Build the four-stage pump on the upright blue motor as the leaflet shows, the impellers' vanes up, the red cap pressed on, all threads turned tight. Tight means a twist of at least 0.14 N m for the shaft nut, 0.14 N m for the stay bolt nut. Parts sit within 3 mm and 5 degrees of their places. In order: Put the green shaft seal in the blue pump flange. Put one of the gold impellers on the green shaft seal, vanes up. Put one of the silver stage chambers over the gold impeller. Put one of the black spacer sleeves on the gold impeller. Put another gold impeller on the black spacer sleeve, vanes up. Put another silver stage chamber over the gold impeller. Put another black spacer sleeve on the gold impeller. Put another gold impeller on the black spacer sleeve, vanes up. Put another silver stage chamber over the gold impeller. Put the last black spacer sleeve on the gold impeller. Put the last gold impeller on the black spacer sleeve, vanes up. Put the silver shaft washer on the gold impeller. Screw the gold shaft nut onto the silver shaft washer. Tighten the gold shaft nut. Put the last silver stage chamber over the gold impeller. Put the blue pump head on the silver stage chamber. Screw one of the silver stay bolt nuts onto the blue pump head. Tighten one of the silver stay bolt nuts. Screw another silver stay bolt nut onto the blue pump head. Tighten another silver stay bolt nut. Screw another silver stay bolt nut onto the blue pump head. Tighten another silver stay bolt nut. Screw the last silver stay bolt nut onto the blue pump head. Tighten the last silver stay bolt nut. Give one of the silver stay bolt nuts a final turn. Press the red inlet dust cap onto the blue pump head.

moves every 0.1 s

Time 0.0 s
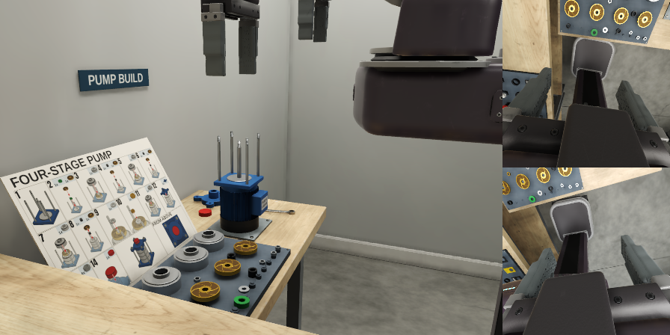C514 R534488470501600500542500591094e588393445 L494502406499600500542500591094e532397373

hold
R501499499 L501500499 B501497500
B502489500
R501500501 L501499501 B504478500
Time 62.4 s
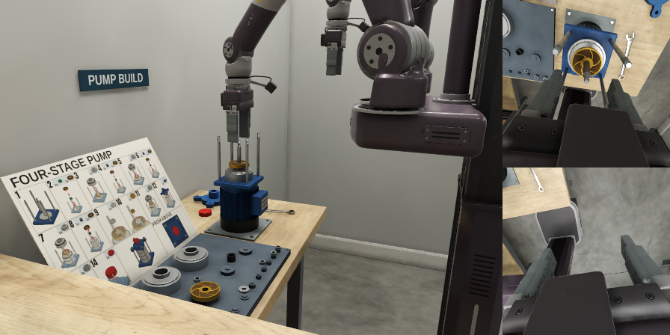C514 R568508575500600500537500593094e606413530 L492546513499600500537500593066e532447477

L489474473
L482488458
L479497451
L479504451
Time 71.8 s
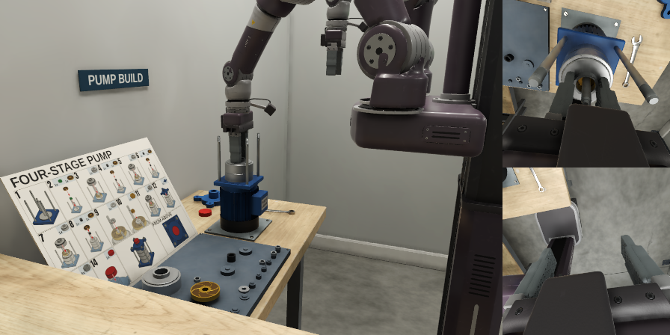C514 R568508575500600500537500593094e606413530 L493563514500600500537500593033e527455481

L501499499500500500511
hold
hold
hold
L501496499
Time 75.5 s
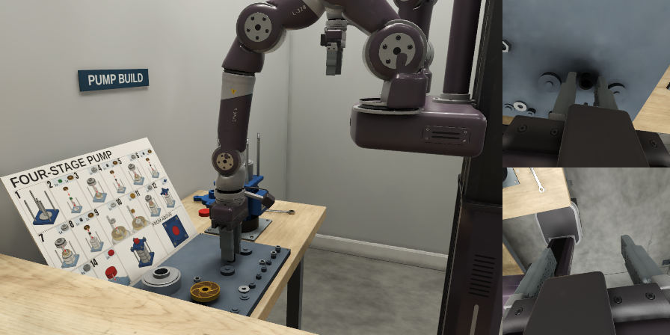C514 R568508575500600500537500593094e606413530 L490607458500600500537500593028e508482454

hold
hold
hold
L500499500500500500487
hold
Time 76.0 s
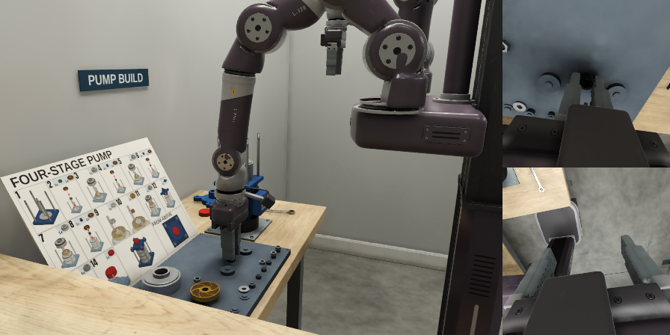C514 R568508575500600500537500593094e606413530 L490607458500600500537500593019e508482454

hold
L501499499
L501499499500500500496
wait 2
L501491500
L501481501
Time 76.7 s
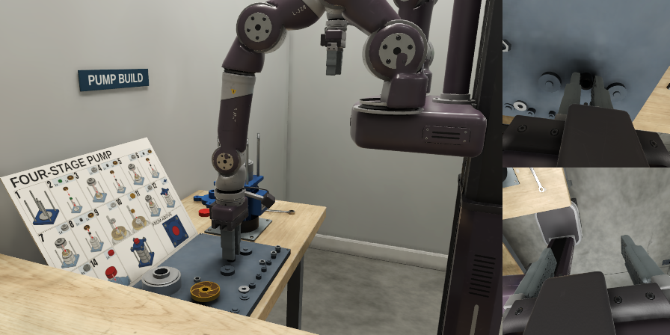C514 R568508575500600500537500593094e606413530 L490605457500600500537500593019e508481454

L501467505e513473501
Re499499501 L502456510e516463504
L502451517
L502451522
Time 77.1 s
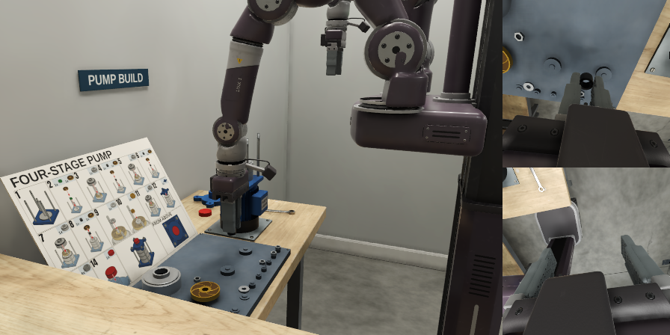C514 R568508575500600500537500593094e606413530 L490589462499600500537500593019e514466456

L502451525
L502452526
L502451526
L503451526
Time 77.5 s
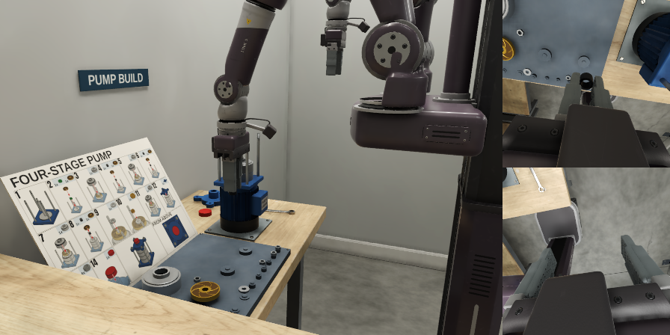C514 R568508575500600500537500593094e606413530 L490570471499600500537501593019e523450460

L503451526
L502452526
L502455531
L503461537
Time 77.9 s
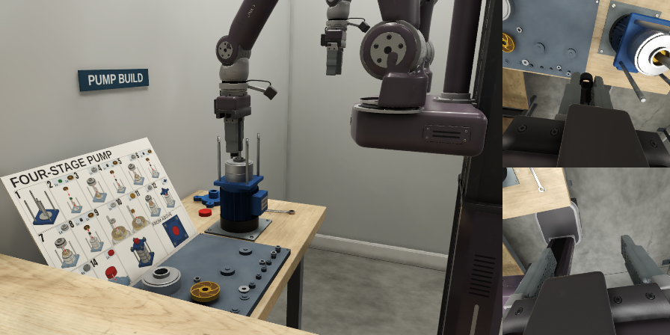C514 R568508575500600500537500593094e606413530 L491548485499600500537501593019e532439462

L503473544
L503485550
L503493549
L503497543
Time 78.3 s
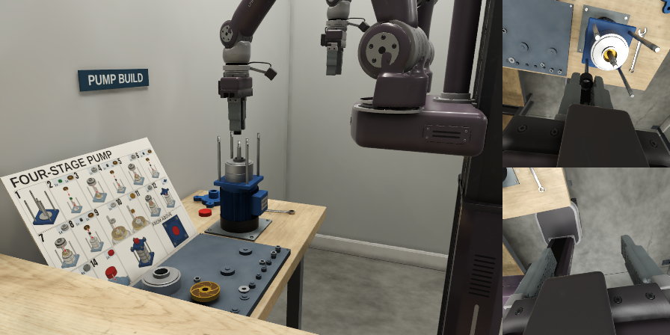C514 R568508575500600500537500593094e606413530 L492540504500600499537501593019e534439471

L503499531
L502500519
L501499508
hold
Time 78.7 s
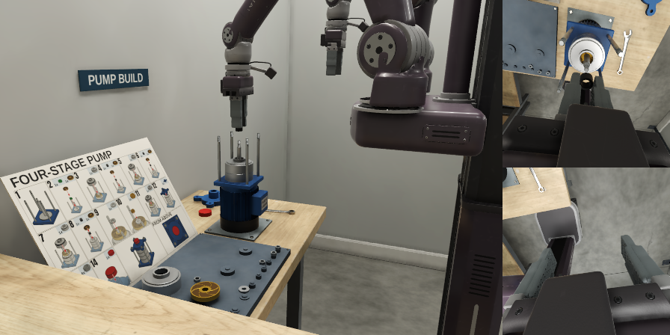C514 R568508575500600500537500593094e606413530 L493540514500600500537500593019e533441476

hold
hold
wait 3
L501508499
L501518499
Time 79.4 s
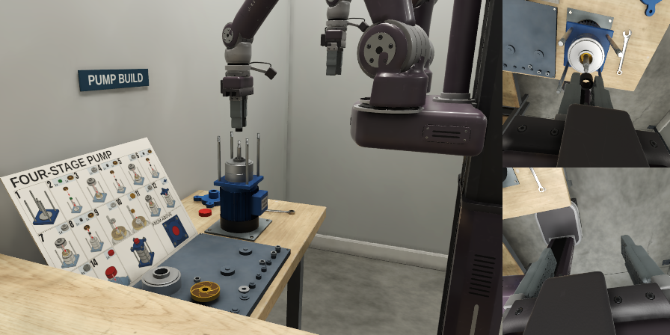C514 R568508575500600500537500593094e606413530 L493541514500600500537500593019e533442476

L500524499
L500526499
L501529499
L501531499
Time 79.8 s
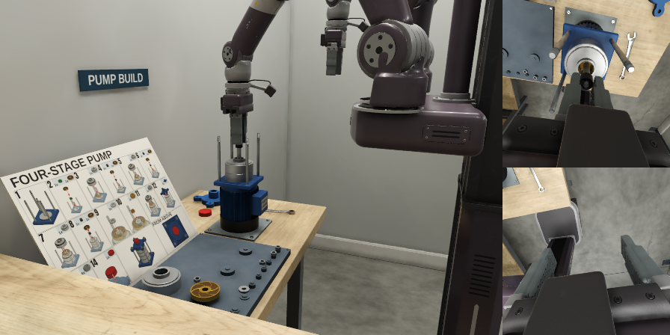C514 R568508575500600500537500593094e606413530 L493553514500600500537500593019e529448479

L501525499
L501517499
L501508499
hold
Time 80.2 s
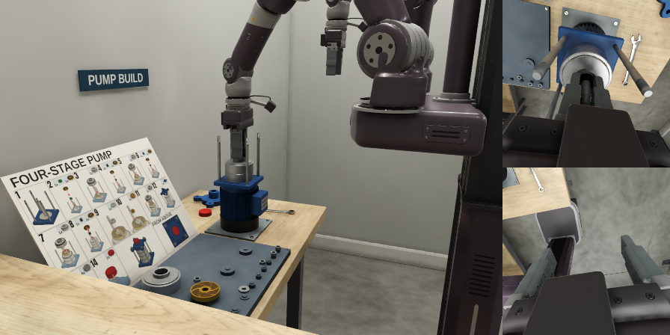C514 R568508575500600500537500593094e606413530 L493561514500600500537500593019e527453482

hold
hold
L500499499500500500540
L500499499500500500540
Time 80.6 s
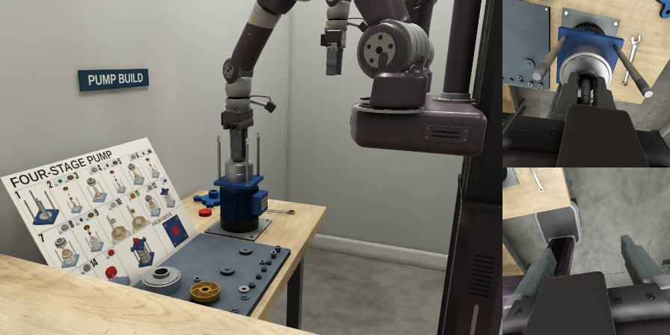C514 R568508575500600500537500593094e606413530 L493561514500600500537500593040e527453482

L501499499500500500540
L501499499500500500513
hold
hold
L501498499
